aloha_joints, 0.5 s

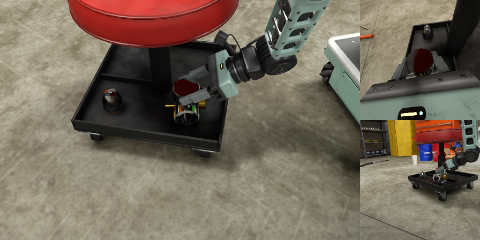R joints -23 63 -23 127 12 -64 24, 759 -151 187, 86 -19 -47, -21 -98 0, 60. Torso joints 50. Camera 887 430 775, -12 -64 -76, -98 22 -2
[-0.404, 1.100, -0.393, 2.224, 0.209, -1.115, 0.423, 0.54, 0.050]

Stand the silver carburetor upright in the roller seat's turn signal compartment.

[-0.407, 1.104, -0.390, 2.219, 0.219, -1.112, 0.422, 0.87, 0.050]
